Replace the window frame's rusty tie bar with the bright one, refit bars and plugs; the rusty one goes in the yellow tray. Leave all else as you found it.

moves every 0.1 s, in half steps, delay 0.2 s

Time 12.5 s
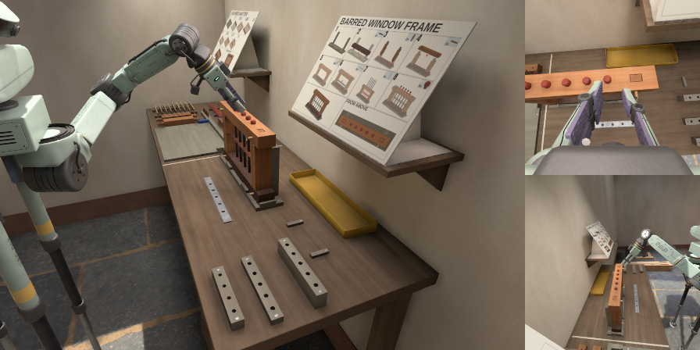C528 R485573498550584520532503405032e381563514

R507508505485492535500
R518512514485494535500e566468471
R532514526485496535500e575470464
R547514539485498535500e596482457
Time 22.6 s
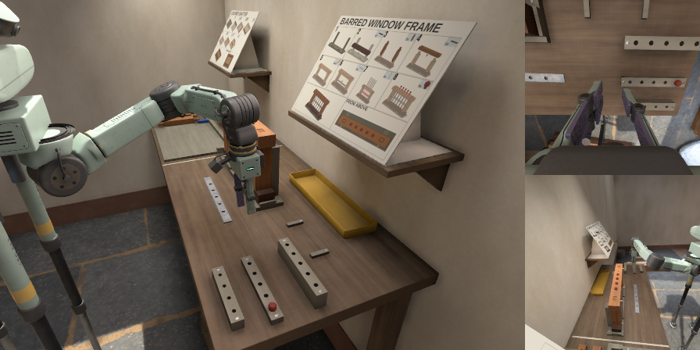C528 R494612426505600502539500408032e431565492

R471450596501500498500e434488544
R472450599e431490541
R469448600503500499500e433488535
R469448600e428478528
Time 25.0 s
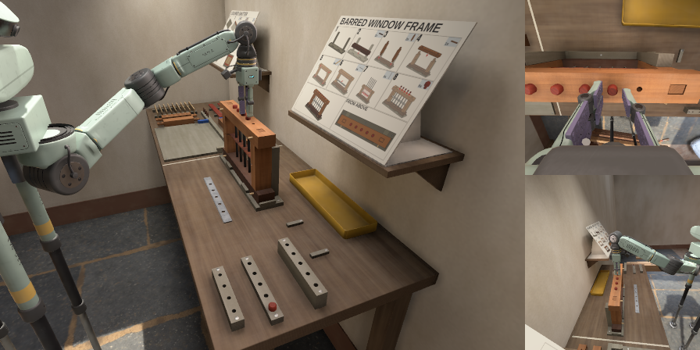C528 R492584518500600501539501408032e411561504

R501500498
R500498500498500499479
R500500500
hold
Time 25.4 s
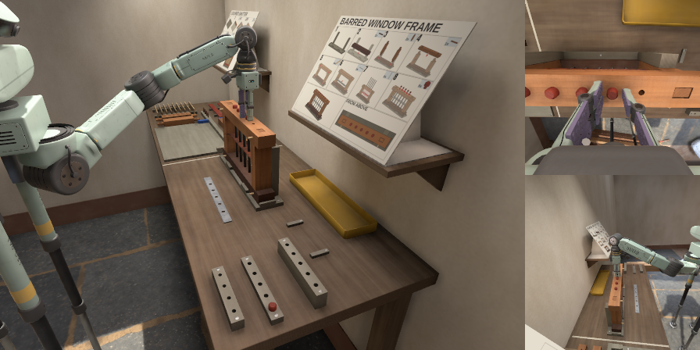C528 R492585517500600500538500408031e411561504

hold
hold
hold
hold
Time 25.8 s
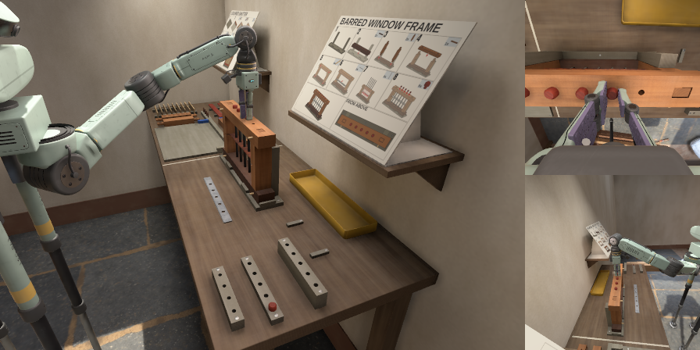C528 R492585517500600500538500408017e411562504

hold
R500482500
R498466495
R491466475503500499500
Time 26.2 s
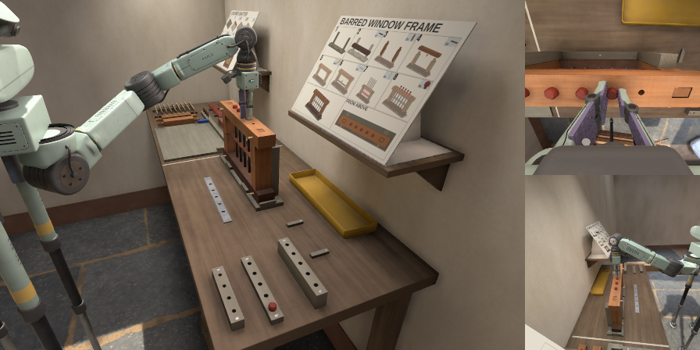C528 R492584517500600500539500408017e411561504

R482482449503500497500e468486509
R472492421502500494500e451492519
R463498402501500492500e445498523
R467508391501500492500e458502517
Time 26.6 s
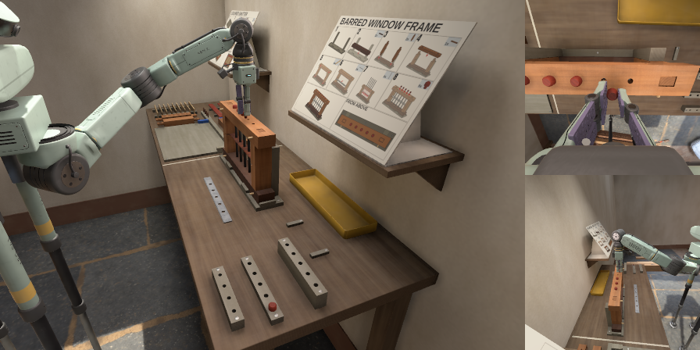C528 R489580508503600502539501408017e406558505

R474516385500500494500e474502511
R491528386e502504501
R505538389e524506495
R516548388e540508488
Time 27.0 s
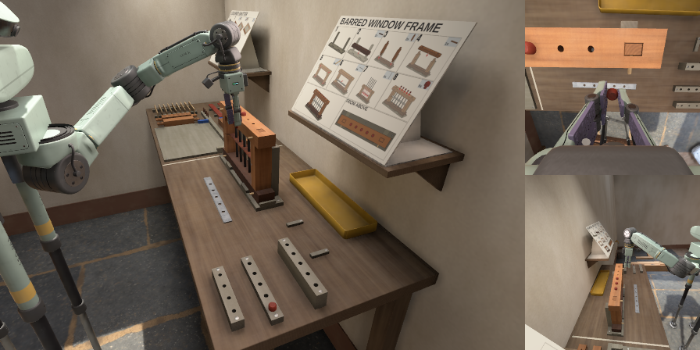C528 R484582485508600504539501408017e400558507

R521552392497500503500e548506483
R525554393
R526552394
R526552394499500502500
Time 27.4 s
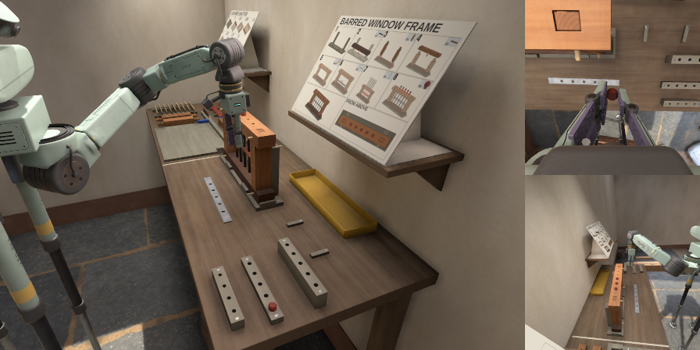C528 R488593463506600503539500408017e410559504

R526552396e562506465
R524552395497500501500e562506461
R523552393497500501500e564510455
R524552395497500501500e566514451
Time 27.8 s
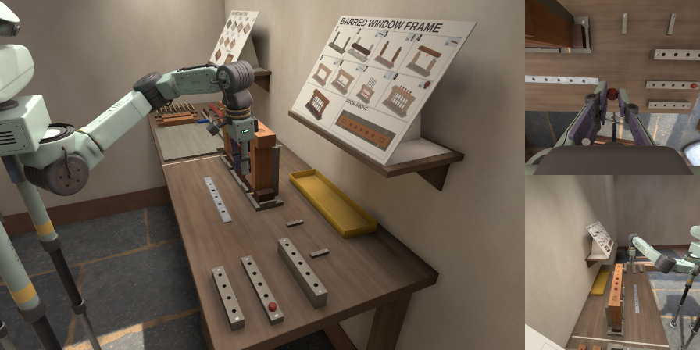C528 R493604441504600503539501408017e423561497

R526552394497500501500e565516447
R526552394497500501500e566518441
R526552396e564520435
R524552395497500501500e561522432
